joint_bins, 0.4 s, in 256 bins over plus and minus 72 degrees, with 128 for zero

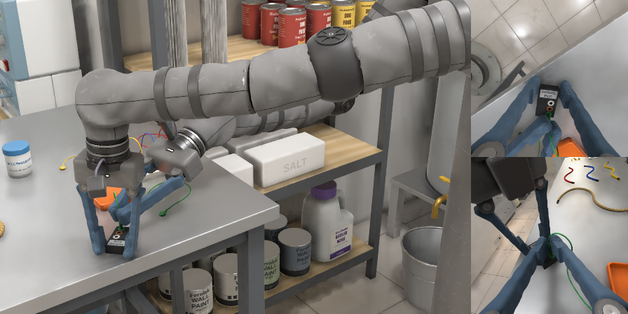R joints 30 5 -35 76 -153 37 -26, 710 64 44, 70 61 -37, 65 -76 0, 4. L joints 75 0 -75 22 -138 94 65, 721 118 18, 4 0 -100, 95 -31 4, 33. Camera 641 973 576, -13 -89 -43, -99 15 -2

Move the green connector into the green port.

127 128 128 126 130 126 127 0 128 128 128 127 128 128 128 35
